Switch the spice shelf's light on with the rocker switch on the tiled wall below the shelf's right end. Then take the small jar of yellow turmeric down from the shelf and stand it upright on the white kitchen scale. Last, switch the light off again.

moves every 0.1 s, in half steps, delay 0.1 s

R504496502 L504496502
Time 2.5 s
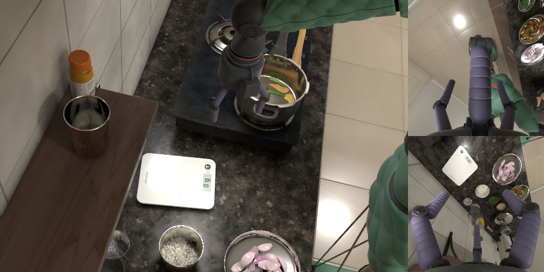C554 R538710424500600500598500478102e619616410 L642714267500600500402500521102e705636326

R496500502502500504500
R484506504506498510500
R468516505514496520500
R452526505521496528500
R440532505527494533500
R432534504529494539473
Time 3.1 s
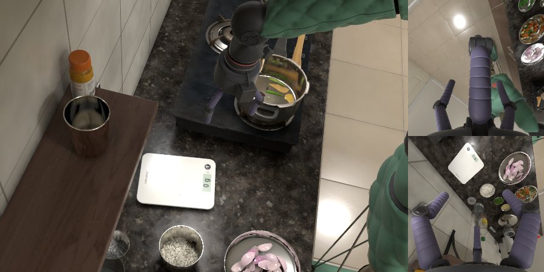C554 R534712425493600506598508480102e618617410 L642714267500600500402500521102e705636326

R428536504529494541500
R428536504529494541460
R426536504529492541462
R426536504531492543460
R426536504531492543467
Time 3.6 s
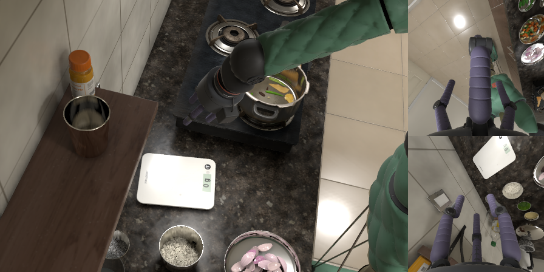C554 R519720426467591525592536488042e615619411 L642714267500600500402500521102e705636326

R426534502531492543468
R426532504529492543500
R426532506529492543500
R426532510531492543500
R426532514531492543500
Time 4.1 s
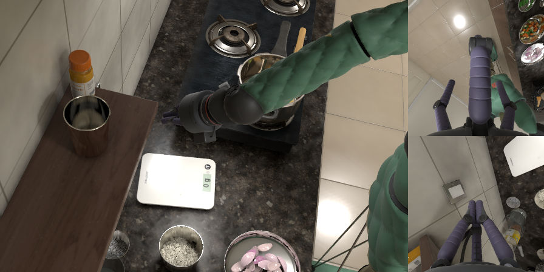C554 R504728427443571540579562503002e608630410 L642714267500600500402500521102e705636326

R428528518531492543500
R432524520529492541500
R444520519525494535500
R456512519521494529500
R474506515514496520500
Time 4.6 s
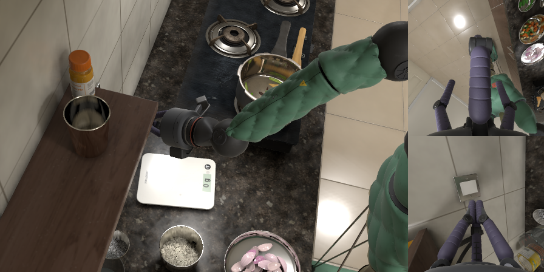C554 R490734430425544549559578521002e599647408 L642714267500600500402500521102e705636326

R488500510
hold
hold
R502496504500500502500
hold
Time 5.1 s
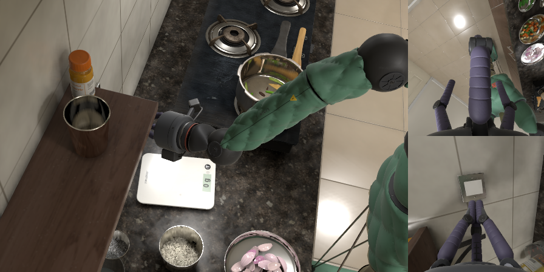C554 R486736431421534550552581527002e597653408 L642714267500600500402500521102e705636326

hold
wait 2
R504496502
R506494502
R506492504
R506492504
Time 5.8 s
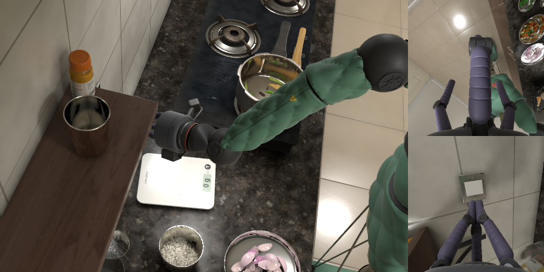C554 R486736432420534550552581527002e597653408 L642714267500600500402500521102e705636326

hold
hold
R502498504
R490508512
R475520525
R455536541
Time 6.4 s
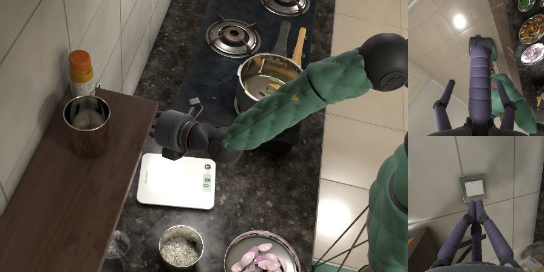C554 R486735432420534550552581527002e597653408 L642714267500600500402500521102e705636326

R441544553
R439546554
R445542549
R457528537
R465518529
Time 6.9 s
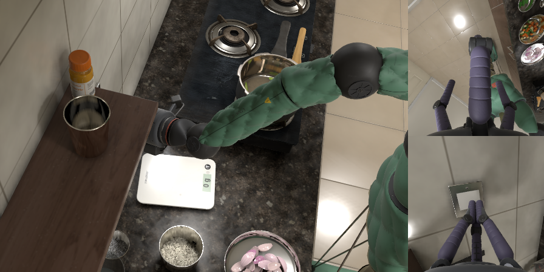C554 R475744441421534550552581527002e587662410 L642714267500600500402500521102e705636326

R472508519
R474500515
R484498508
hold
R498496504
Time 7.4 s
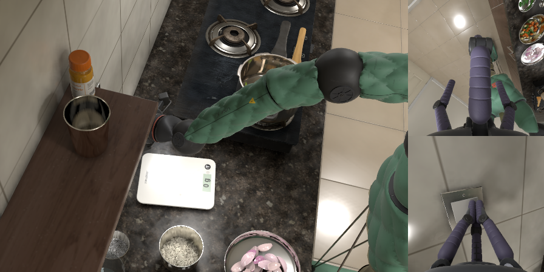C554 R468747445421534550552581527002e582667411 L642714267500600500402500521102e706636326

hold
hold
R518490496
R540484485502498500500
R573472470508494496500
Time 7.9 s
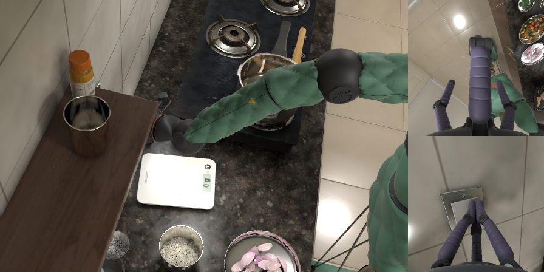C554 R468747445420534550552581527002e582667411 L642714267500600500402500521102e705636326

R599460458518488494500
R613444447526482491500
R615434441532478489500 L506498502
R611424439534476487500
R602416437534476487500
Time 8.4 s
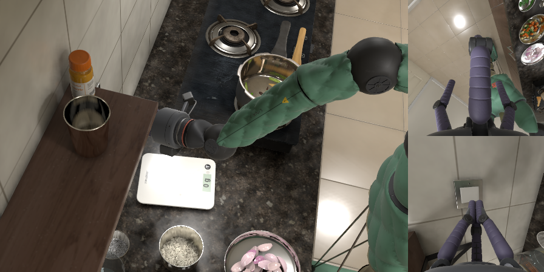C554 R486739436418532547552575541002e596655409 L642714267500600500402500521102e706636326

R596408436534476487500
R590400436534476487512
R582392436536476487500
R574386436536476487536
R562380436536476487500
